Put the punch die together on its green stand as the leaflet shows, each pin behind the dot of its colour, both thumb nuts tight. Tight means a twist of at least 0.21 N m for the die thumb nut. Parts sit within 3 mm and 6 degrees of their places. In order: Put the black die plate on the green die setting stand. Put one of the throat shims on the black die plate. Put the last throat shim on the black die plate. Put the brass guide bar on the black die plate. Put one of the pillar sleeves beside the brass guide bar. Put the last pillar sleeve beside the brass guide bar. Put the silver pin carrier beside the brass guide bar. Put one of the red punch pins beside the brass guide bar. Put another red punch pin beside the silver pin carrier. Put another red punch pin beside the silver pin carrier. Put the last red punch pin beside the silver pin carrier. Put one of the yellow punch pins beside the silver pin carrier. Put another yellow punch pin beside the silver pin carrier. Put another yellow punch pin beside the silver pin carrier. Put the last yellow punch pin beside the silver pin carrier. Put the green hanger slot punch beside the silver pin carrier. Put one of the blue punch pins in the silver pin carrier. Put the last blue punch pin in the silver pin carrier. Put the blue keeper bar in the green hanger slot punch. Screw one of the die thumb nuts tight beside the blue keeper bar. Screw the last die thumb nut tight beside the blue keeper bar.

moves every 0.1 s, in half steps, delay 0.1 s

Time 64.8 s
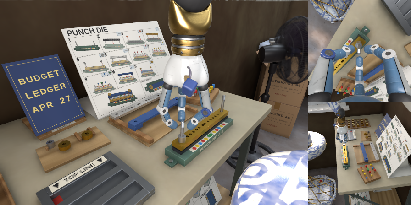C526 R512555343498600501418498558026t500479646i518510646m482510647e538434293

R427460508498504499500e472510484
R404490511498506499500
R392512512500506500500
R394518511500506500500
R397522511499506502500
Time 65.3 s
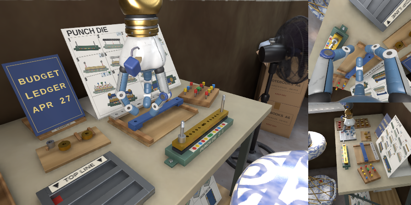C526 R490549345500600501421499561028t500478646i519511646m481510647e529438289

R396526510499508502500
R396530510500508503500
R397532511500506503500
R399534512500506503500e436570512
R397536511500508503500
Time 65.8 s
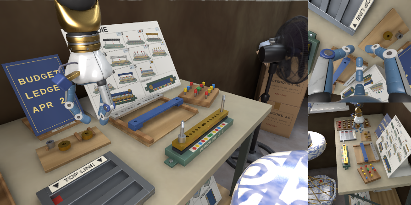C526 R463556347500600500425500566028t500478646i519511646m481510647e510453292

R397538511500506503500
R403540510500506503500
R416542510
R428540506500504503500
R451530506
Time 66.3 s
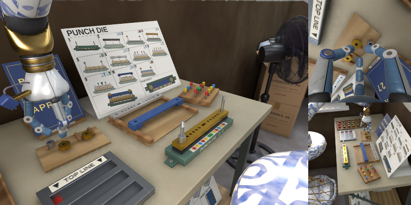C526 R438566349501600500429500570028t500478646i519511646m481510647e495474297

R469522505
R486512502
R494506501
hold
hold
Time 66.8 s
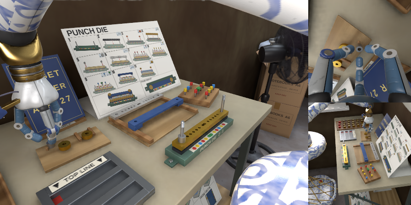C526 R432570350500600500429500571028t500478646i519511646m481510647e492482301

R500512500t500503500i498499500m503499500
R500524500t500505500i496498500m505497500
R500524500
R500516500t500505500i496497500m505497500
Rt500505500i496497500m505497500
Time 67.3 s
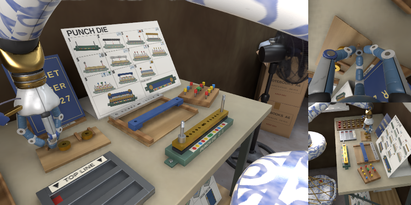C526 R432575350500600500429500571019t500483646i516509647m485508647e492484301

R500502500t500505500i496497500m505497499
Rt500501500i499500500m502499499
Rt500504498i495497497m506497496
Rt500507496i490494494m511494494
Rt500510494i487493492m514492492
R500490500t500509495i488493493m513493493
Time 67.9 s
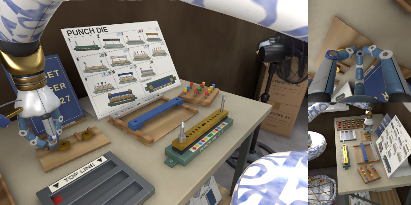C526 R432575350499600500429499571013t500486647i513507646m488507647e492485301

R504480501
R516468502
R532460507
R556456512
R577458517498500499500e529436484
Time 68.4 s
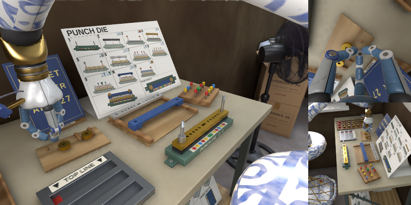C526 R435569351499600500429499571012t500486646i513507646m488506646e494478300

R594460520
R602462521
R604466520
R605470523
R607472524
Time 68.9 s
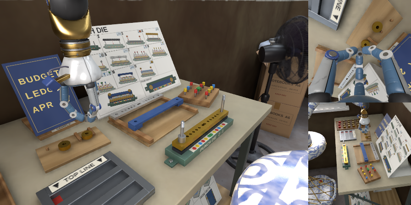C526 R459559356499600500429499571012t500486646i513507646m488506646e504460298

R607474524e544454501
R606476522
R606478522
R608478523
R608480526
